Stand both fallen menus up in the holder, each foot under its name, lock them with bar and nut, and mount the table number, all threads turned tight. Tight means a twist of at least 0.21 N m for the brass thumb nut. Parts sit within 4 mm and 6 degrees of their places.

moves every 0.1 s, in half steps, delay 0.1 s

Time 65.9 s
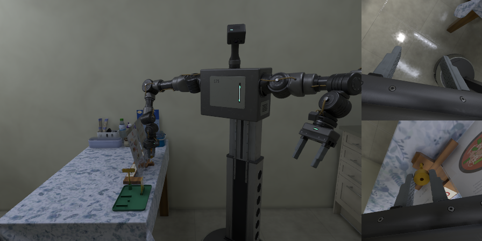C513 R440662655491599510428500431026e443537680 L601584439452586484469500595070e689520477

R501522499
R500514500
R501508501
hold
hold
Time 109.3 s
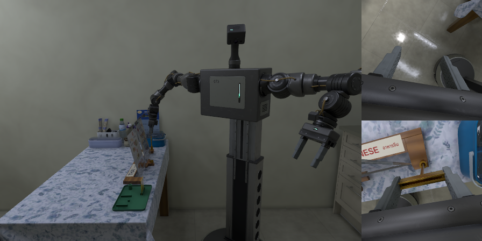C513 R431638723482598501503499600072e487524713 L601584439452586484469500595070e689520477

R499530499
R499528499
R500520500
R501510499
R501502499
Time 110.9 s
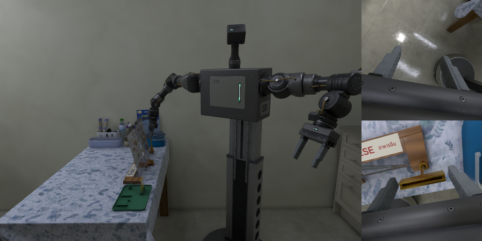C513 R431644723483599501503499600090e485529712 L601584439452586484469500595070e689520477

R503486500
R506462500
R511442495500498500460
R516430482500496500460
R515442452497488500460
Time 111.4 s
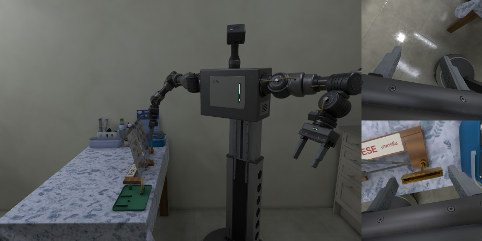C513 R432638723483599501503499600086e487524713 L601584439452586484469500595070e689520477

R513468415496476498460e513470502
R509492386496468498467e499490499
R508502376496464498500
R508504376496464498500
R510504377496464498500
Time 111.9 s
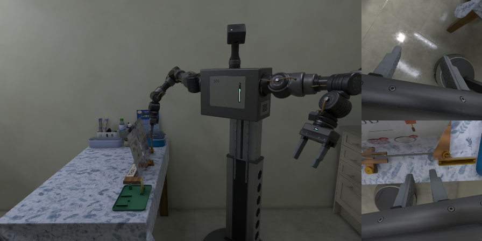C513 R435631702484599496483501599024e489517713 L601584439452586484469500595070e689520477

R511504379496466501500
R508504376496464501500
R507506380496466504500
R505508378497466506500e452524479
R507510380497466506500
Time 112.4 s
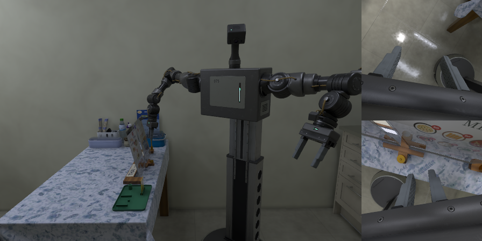C513 R437632672485598488454504589024e480519710 L601584439452586484469500595070e689520477

R505508376497464506500
R507508377497464506500
R507508377497464506500
R507510380497464506500
R507512377497464506500
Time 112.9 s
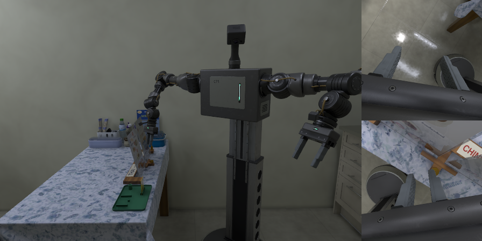C513 R439634643485597482430502572024e464525701 L601584439452586484469500595070e689520477

R504514377497466506500
R503514376496466504500
R501516380496466504500
R501520383496466504500e433528401
R501522380496466504500e436526393
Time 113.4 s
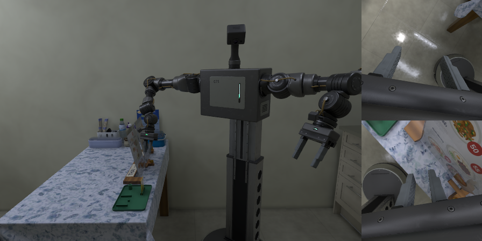C513 R440637612487596475412501548024e444533681 L601584439452586484469500595070e689520477

R498524380497468503500
R498526383497468500500
R500526381496466501500
R498526385496468501500
R498526391496470501500
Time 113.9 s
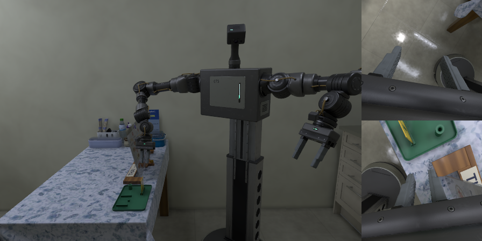C513 R439644583493595469402500521024e431540654 L601584439452586484469500595070e689520477

R498520408497476500500e485516412
R499514435497482500500
R499506465499490501500
hold
hold
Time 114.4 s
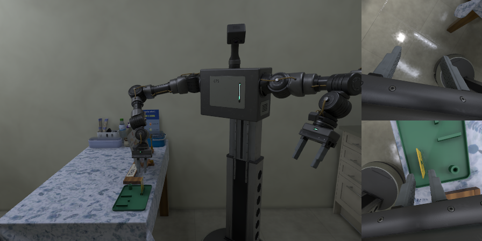C513 R439648563499594467400500503024e427544635 L601584439452586484469500595070e689520477

hold
hold
R499516493
R500530486
R500540483500500497500
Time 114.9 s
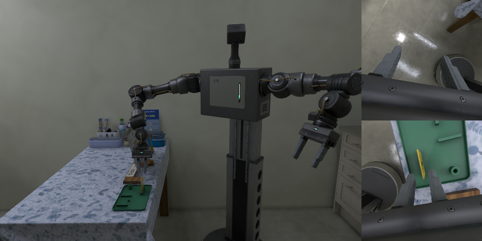C513 R439649563499594466400499503024e427545634 L601584439452586484469500595070e689520477

R500540486
R500540486
R502538487
R500532486
R500528492
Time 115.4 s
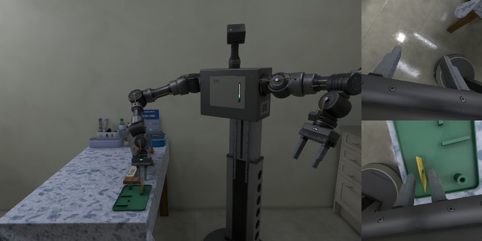C513 R439658559500594466400501502024e428551628 L601584439452586484469500595070e689520477

hold
R500506500
hold
R500500500500500500476
hold
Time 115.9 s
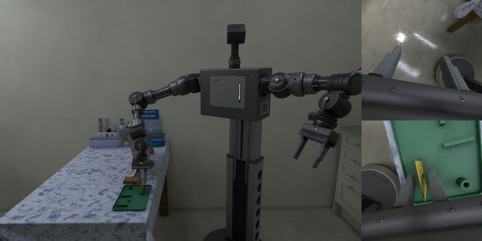C513 R439662558500594466400501502024e429554626 L601584439452586484469500595070e689520477

hold
hold
hold
hold
R501488501e497490500
R500468503e493474507
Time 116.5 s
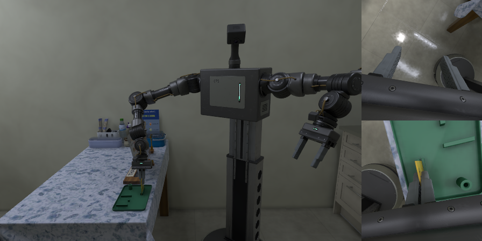C513 R439662558500594466400501502002e429554626 L601584439452586484469500595070e689520477

R502452520501496501500
R506450550501490501500
R511458584501486501500
R512464605503484500500
R512468613503486500500
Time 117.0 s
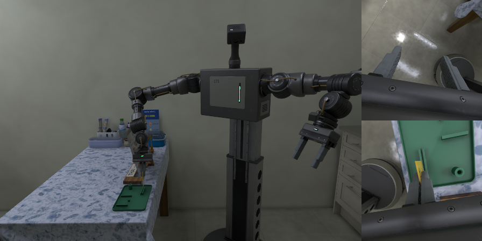C513 R440653566501594467400500497002e428547636 L601584439452586485469500595070e689520477

R510470612501492499500
R509472613499498496500
R506472613496502496500
R505472615496504496500
R503472616496504496500
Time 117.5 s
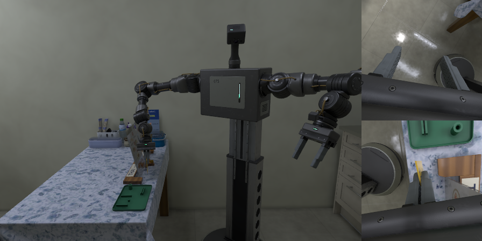C513 R443645594504594467400501491002e434539664 L601584439452586485469500595070e689520477

R503472613496504496500
R503472613496504496500
R503472610494504494500e580466595 Le499500499
R503470610494504494500
R505472612496506496500
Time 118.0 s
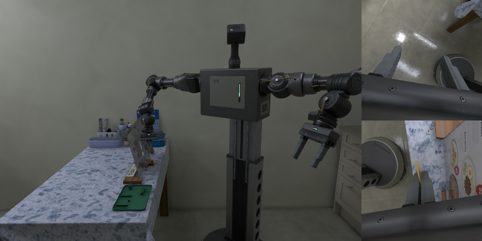C513 R443638622506593464400504495002e451530690 L601584439452586484469500595070e689520477

R506472616496506496500
R503472613496504496500
R502472612496504496500
R502472612496504496500e566468537
R502472612496504496500e559472530
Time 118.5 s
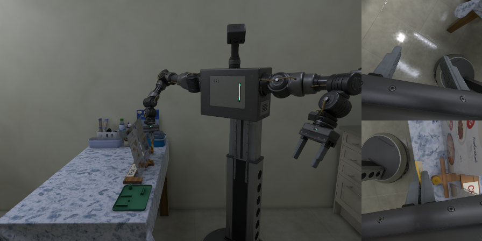C513 R445632647508591460400507498002e471521705 L601584439452586484469500595070e689520477

R503472613496504496500e548470521
R505472615497504494500e539474515
R503472613496506496500e527476508
R502472612496506496500e517476503
R498476613497504497500e504482499
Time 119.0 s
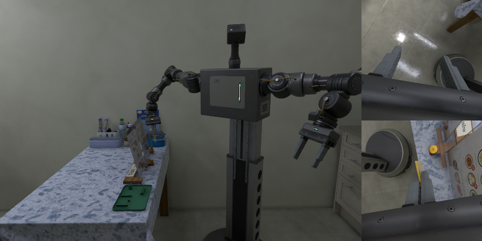C513 R446624677510589456401512502002e483514711 L601584439452586484469500595070e689520477

R488482611500502500500
R471488611504500504500
R455498609511500509500
R443506602515498513500
R440510596517498514500
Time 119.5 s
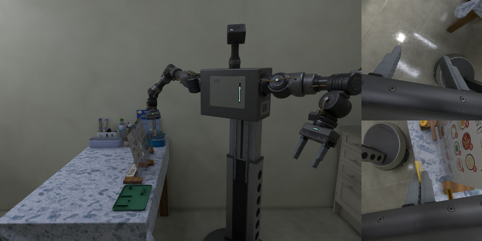C513 R441620705508590456401510504002e481513709 L601584439452586484469500595070e689520477

R446510580515496513500
R461508554511498512500
R477506528507498507500
R491502511
hold
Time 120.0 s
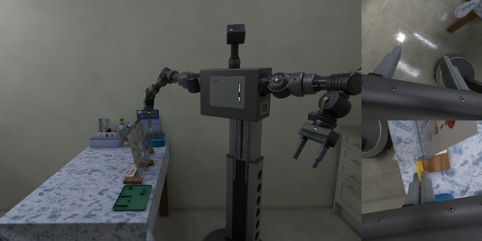C513 R430622722500594466400500502002e474518707 L601584439452586484469500595070e689520477

hold
hold
R504508502494500500500
R508514503489500500500
R511514503487500501500
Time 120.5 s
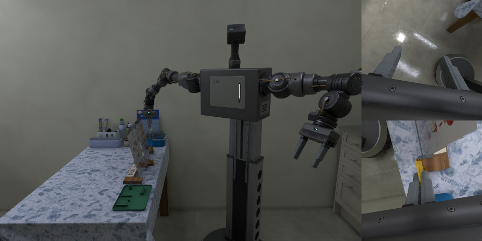C513 R430623722500593464400500502002e474519707 L601584439452586484469500595070e689520477

R508510503490500501500
R504510502494500500500
R503512500
R501510501
R500506503
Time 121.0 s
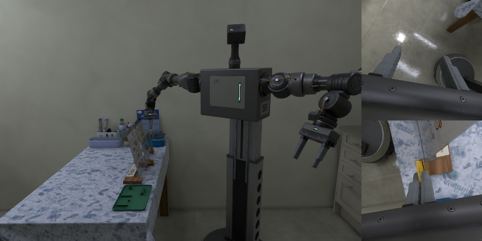C513 R432626723499591459400500502002e474525707 L601584439452586484469500595070e689520477

R500504503503500500500
R500504500506500500500
R502506496511500500500
R500508494514500500500
R500506494511500500500
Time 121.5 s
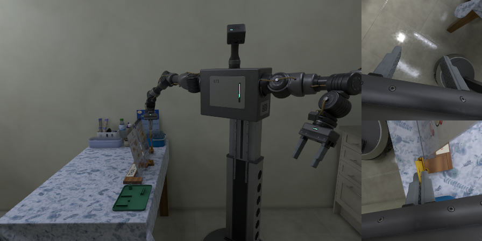C513 R432627723499593463400500502002e474524707 L601584439452586484469500595070e689520477

hold
hold
hold
R500506500
R500510497
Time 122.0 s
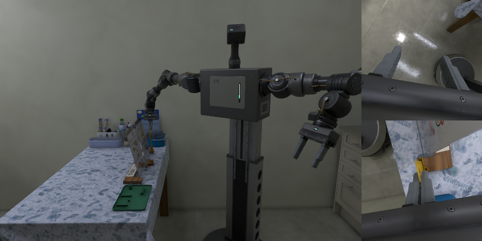C513 R432628723499594467400500502002e474522707 L601584439452586484469500595070e689520477

R500510497
R500508500
hold
hold
hold
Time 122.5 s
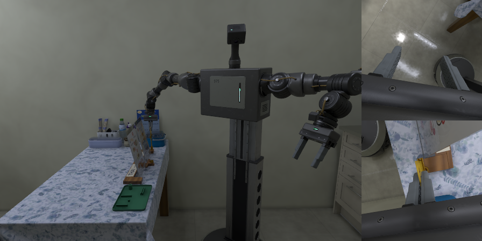C513 R432630722499594467400500502002e474524707 L601584439452586484469500595070e689520477

hold
R500502500500500500522
hold
hold
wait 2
R500500500
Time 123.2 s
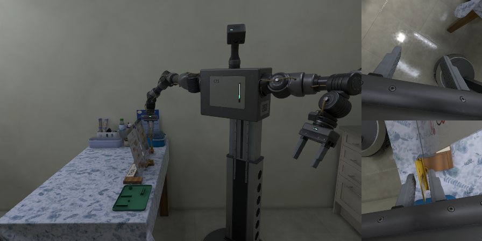C513 R432630722499594466400500502024e474524707 L601584439452586484469500595070e689520477

R500488503
R500468511
R500446520
R501432524
R518434522
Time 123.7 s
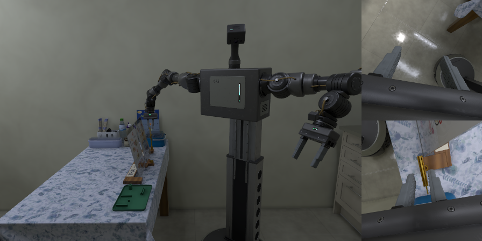C513 R432625724499594467400500502024e475520707 L601584439452586484469500595070e689520477

R548450518
R573472510
R588492505
R581502500
R558504497
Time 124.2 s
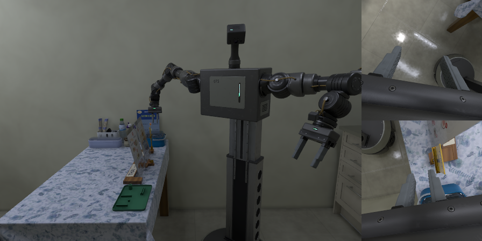C513 R444614728499594467400500502024e485509710 L601584439452586484469500595070e689520477

R531502498
hold
R503502500
hold
hold
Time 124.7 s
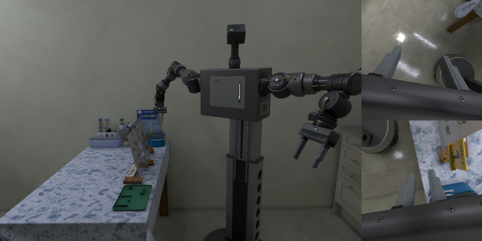C513 R452615727499594467400500502024e491507712 L601584439452586484469500595070e689520477

hold
hold
hold
hold
hold
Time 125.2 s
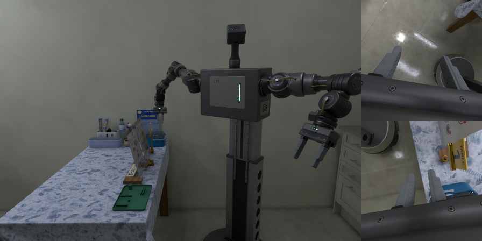C513 R452615727499594467400500502024e491507712 L601584439452586484469500595070e689520477

hold
hold
hold
hold
hold
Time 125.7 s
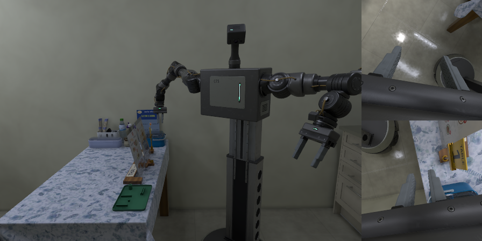C513 R452615727499594467400500502024e491507712 L601584439452586484469500595070e689520477

done
